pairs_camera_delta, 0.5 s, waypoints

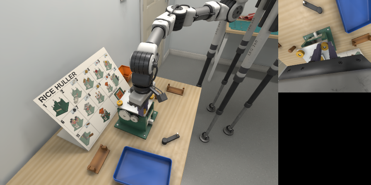R 16 72 585, 3 72 69, -52 60 -60, 23. Base. Camera 614, -2 -72 -69

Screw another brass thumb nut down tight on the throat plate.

position x=+0 y=+0 z=+0 rotation rx=+1.2 ry=+18.7 rz=+18.3 grip=-23 | base forward=+0 left=+0 turn_left=+0.0
